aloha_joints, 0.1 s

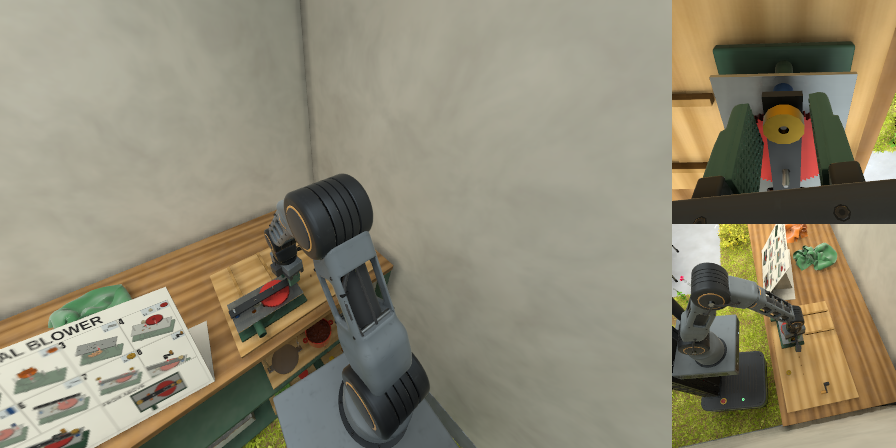R joints -6 25 116 0 39 -100, 462 42 107, 0 0 -100, -96 -27 0, 35. Torso joints 523. Base. Camera 12 125 737, 64 -37 -67, -50 -87 0
[-0.104, 0.436, 2.029, 0.002, 0.674, -1.744, 0.37, 0.523, 0.000, 0.000, 0.000]

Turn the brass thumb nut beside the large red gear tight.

[-0.102, 0.438, 2.026, 0.003, 0.676, -2.235, 0.37, 0.523, 0.000, 0.000, 0.000]
